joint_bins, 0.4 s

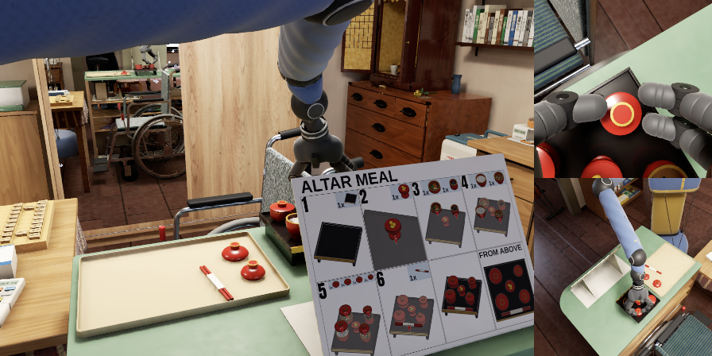R joints 99 25 -121 64 -47 0 -150, 1121 -245 102, 47 2 -88, 23 -97 10, 29, tips 0 -25 159, 15 22 160, -15 29 160. Torso joints 692. Base. Camera 117 -638 502, 83 46 -33, 48 -87 0

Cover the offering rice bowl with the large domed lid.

134 131 130 138 123 126 132 44 128 128 128 128 128 128 128 125 128 128 128 128 128
